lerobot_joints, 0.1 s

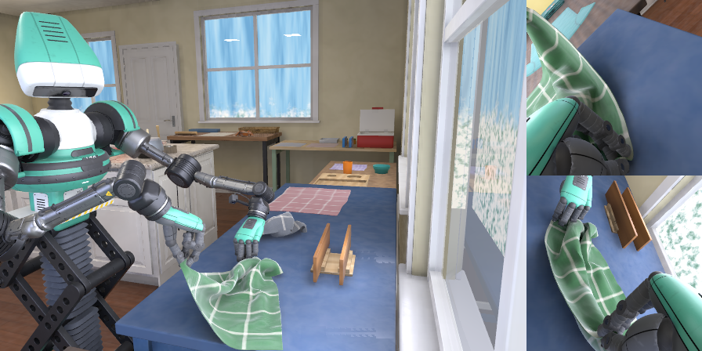R joints 45 37 -20 85 70 -85 -37, 557 -246 988, -1 1 -100, 58 81 0, 0, tips 14 39 124, 23 45 124, 6 50 125, -10 43 56, -22 42 51. L joints 57 12 -40 43 76 -82 -86, 561 87 837, 0 -2 -100, 15 99 -2, 0, tips 15 -38 125, 25 -51 126, 7 -55 125, -10 -40 66, -22 -39 60. Torso joints 306. Base. Camera 968 -935 1329, -31 93 -20, 95 31 -3
{"right_j1.pos": 44.7, "right_j2.pos": 37.5, "right_j3.pos": -19.6, "right_j4.pos": 84.8, "right_j5.pos": 69.5, "right_j6.pos": -85.1, "right_j7.pos": -36.6, "right_grip.pos": 0, "right_thumb_x.pos": 14.0, "right_thumb_y.pos": 39.4, "right_thumb_z.pos": 124.3, "right_index_x.pos": 23.4, "right_index_y.pos": 45.1, "right_index_z.pos": 124.0, "right_middle_x.pos": 6.3, "right_middle_y.pos": 49.7, "right_middle_z.pos": 125.3, "right_ring_x.pos": -10.0, "right_ring_y.pos": 43.2, "right_ring_z.pos": 55.8, "right_little_x.pos": -21.7, "right_little_y.pos": 41.8, "right_little_z.pos": 50.8, "left_j1.pos": 56.9, "left_j2.pos": 12.4, "left_j3.pos": -40.2, "left_j4.pos": 43.3, "left_j5.pos": 76.4, "left_j6.pos": -82.5, "left_j7.pos": -86.2, "left_grip.pos": 0, "left_thumb_x.pos": 15.0, "left_thumb_y.pos": -37.5, "left_thumb_z.pos": 125.3, "left_index_x.pos": 24.6, "left_index_y.pos": -50.8, "left_index_z.pos": 125.8, "left_middle_x.pos": 6.6, "left_middle_y.pos": -54.9, "left_middle_z.pos": 125.3, "left_ring_x.pos": -9.7, "left_ring_y.pos": -39.8, "left_ring_z.pos": 66.3, "left_little_x.pos": -21.6, "left_little_y.pos": -39.0, "left_little_z.pos": 59.8, "t1.pos": 306.4, "forward.pos": 0.0, "left.pos": 0.0, "turn_left.pos": 0.0}

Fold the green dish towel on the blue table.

{"right_j1.pos": 44.8, "right_j2.pos": 37.4, "right_j3.pos": -19.6, "right_j4.pos": 84.6, "right_j5.pos": 69.5, "right_j6.pos": -85.1, "right_j7.pos": -36.7, "right_grip.pos": 0, "right_thumb_x.pos": 20.5, "right_thumb_y.pos": 79.3, "right_thumb_z.pos": 101.2, "right_index_x.pos": 16.6, "right_index_y.pos": 28.6, "right_index_z.pos": 115.1, "right_middle_x.pos": 3.9, "right_middle_y.pos": 29.6, "right_middle_z.pos": 112.5, "right_ring_x.pos": -10.1, "right_ring_y.pos": 42.9, "right_ring_z.pos": 55.8, "right_little_x.pos": -21.3, "right_little_y.pos": 41.7, "right_little_z.pos": 50.7, "left_j1.pos": 57.0, "left_j2.pos": 12.3, "left_j3.pos": -40.3, "left_j4.pos": 42.6, "left_j5.pos": 76.2, "left_j6.pos": -82.4, "left_j7.pos": -86.4, "left_grip.pos": 0, "left_thumb_x.pos": 14.9, "left_thumb_y.pos": -44.1, "left_thumb_z.pos": 124.0, "left_index_x.pos": 23.6, "left_index_y.pos": -47.8, "left_index_z.pos": 124.8, "left_middle_x.pos": 6.6, "left_middle_y.pos": -53.9, "left_middle_z.pos": 125.3, "left_ring_x.pos": -9.8, "left_ring_y.pos": -39.8, "left_ring_z.pos": 65.5, "left_little_x.pos": -21.5, "left_little_y.pos": -39.0, "left_little_z.pos": 59.9, "t1.pos": 306.2, "forward.pos": 0.0, "left.pos": 0.2, "turn_left.pos": 0.0}
